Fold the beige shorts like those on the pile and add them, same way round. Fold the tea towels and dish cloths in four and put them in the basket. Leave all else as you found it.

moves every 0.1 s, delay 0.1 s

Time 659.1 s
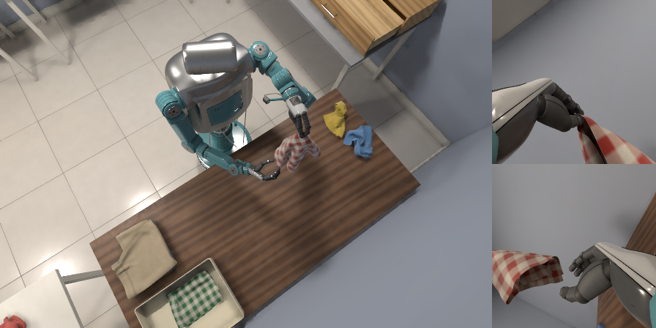C573 R533809341576447537544500410036t515521624i521572626m504572626e426839382 L551727348530559425477581554000t514463624i522452625m504452624e566779414

R507493501503499494500t500503500i500497500m500498500
R509491502503499492500t500506499i500494499m500497499e516498504
R509489502504500491500t500498500i500501500m501500500e517497504
R509489502504500491500m501500500e517496504
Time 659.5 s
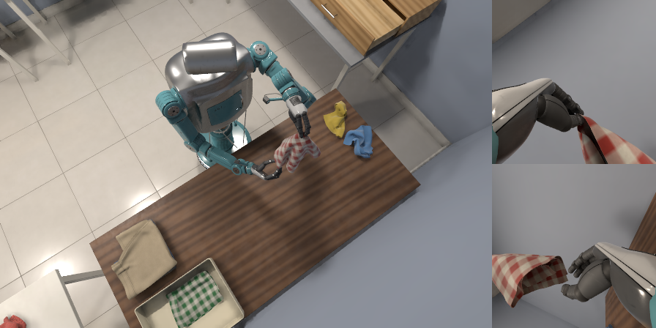C573 R536806342571440536545500411026t515527624i521567625m504568625e431838384 L551727348530559425477581554000t514463624i522452625m504452624e566780414

R507488501503500493500m500501500
R506488501502500495500
R505487501
R505487501
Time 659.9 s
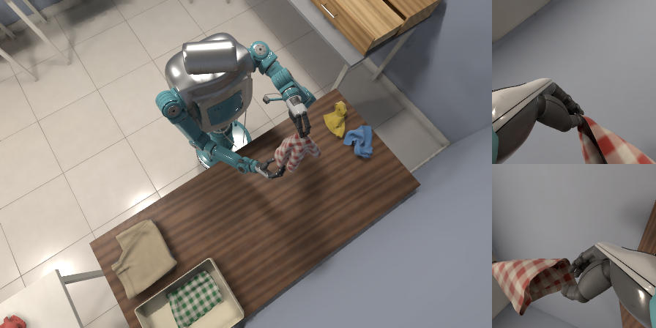C573 R539801342565431533545499410028t515525624i521568625m504569625e437837385 L551727348530559425477581554000t514463624i522452625m504452624e566779414

R504486502
R503485502
R502487501
R502490500
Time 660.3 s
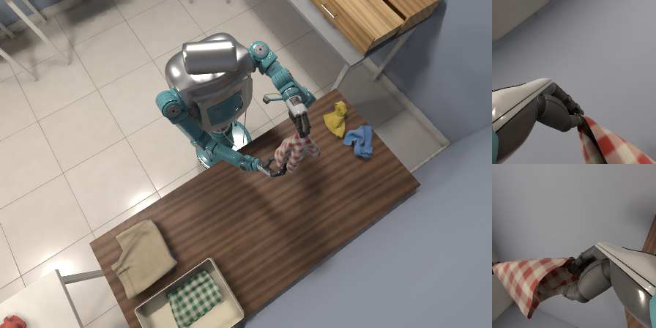C573 R540795343564431533545499411029t515525624i521568625m504569625e439836385 L551727348530559425477581554000t514463624i522452625m504452624e566780414

R501495500501500500500
hold
hold
hold
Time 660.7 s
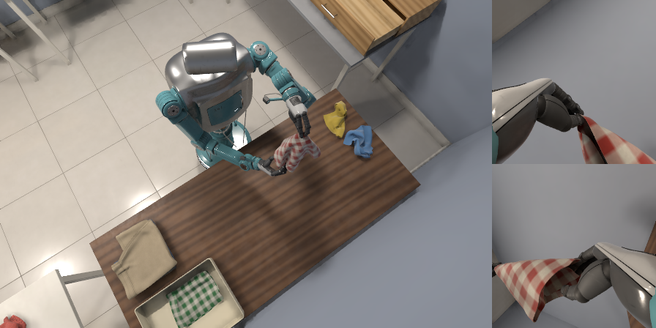C573 R541792343564430532545500411029t515525624i521568625m504569625e439836385 L551727348530559425477581554000t514463624i522452625m504452624e566780414

hold
R500500500
hold
hold
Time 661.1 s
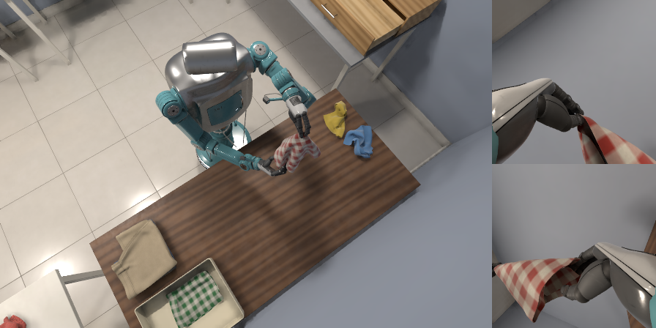C573 R541792343564430532545500410029t515525624i521568625m504569625e439836385 L551727348530559425477581554000t514463624i522452625m504452624e566780414

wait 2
Rm500499500
Rt500504500i500496500m500496500
hold
Ri500496500m500496500
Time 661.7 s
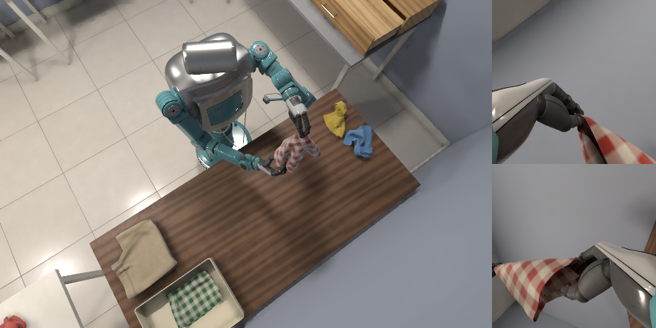C573 R541792343564430532545500410025t515526624i521567625m504567625e439836385 L551727348530559425477581554000t514463624i522452625m504452624e566779414

Rt500503500i500495500m500496500
Rm500496500
Rt500503500i500495500m500495500
Rt500503500i500495500m500495500
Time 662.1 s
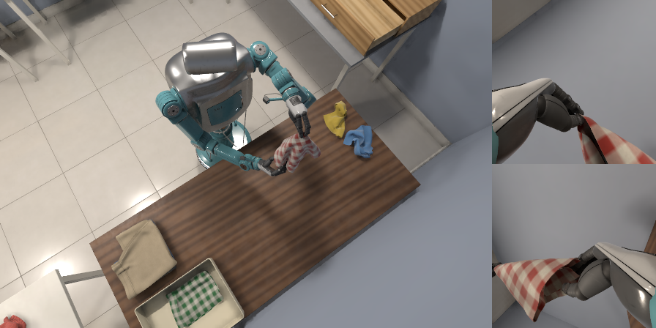C573 R541792343564430532545500410017t516530624i521561625m504562625e439836385 L551727348530559425477581554000t514463624i522452625m504452624e566779414

Ri500495500m500495500
Rt500503500i500495500m500495500
Rt499503500i500495500m500495500
Rt499503500i500495500m500495500
